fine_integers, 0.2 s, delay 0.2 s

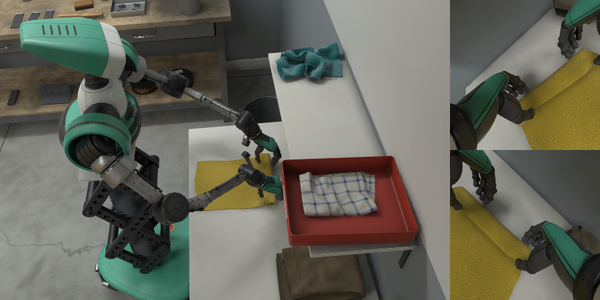R 562 -104 820, -9 7 -99, 98 18 -7, 44, tips 15 17 124, 21 76 125, 4 77 126, -12 77 122, -27 79 109. L 572 61 821, -9 -9 -99, -97 22 7, 44, tips 15 -17 124, 21 -76 125, 4 -76 125, -12 -77 122, -27 -79 110. Base. Camera 393 -1133 2241, 1 67 -74, 100 -7 -6
56177,-10377,82005,-19435,-23215,-21,4417,1506,1714,12434,2099,7593,12531,377,7668,12554,-1220,7674,12166,-2743,7894,10904,57159,6139,82121,18916,-23472,266,4390,1537,-1736,12419,2102,-7617,12538,444,-7636,12501,-1227,-7671,12165,-2717,-7896,10956,0,0,0

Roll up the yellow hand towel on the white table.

56121,-10346,82159,-19425,-23172,-76,4409,1500,1709,12451,2100,7646,12530,377,7653,12508,-1216,7678,12162,-2745,7896,10901,57137,6158,82134,18978,-23477,292,4389,1527,-1707,12457,2100,-7651,12547,422,-7639,12564,-1216,-7685,12158,-2712,-7912,10954,-12,0,0
